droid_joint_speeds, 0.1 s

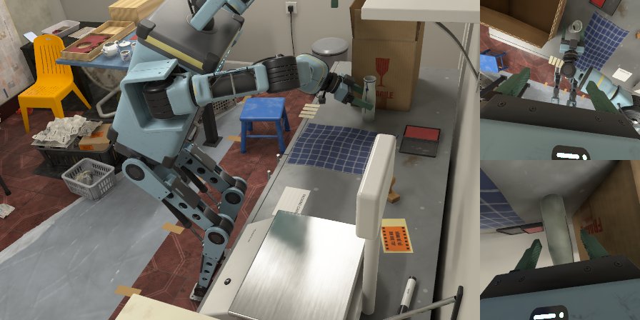R joints 126 -13 -119 77 -142 68 -70, 622 138 79, 86 9 -50, -10 99 0, 76. L joints 163 26 -101 72 -55 110 -132, 511 181 419, 0 0 -100, 0 -100 0, 110. Torso joints 368. Base. Camera 636 -1317 921, -26 76 -59, 96 24 -12

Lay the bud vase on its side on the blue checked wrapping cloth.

[-0.03, 0.00, -0.02, -0.07, -0.01, -0.05, -0.02, 0.31, 0.00, 0.00, 0.00, 0.00, 0.00, 0.00, 0.00, 0.00, 0.000, 0.000, 0.000, 0.00]
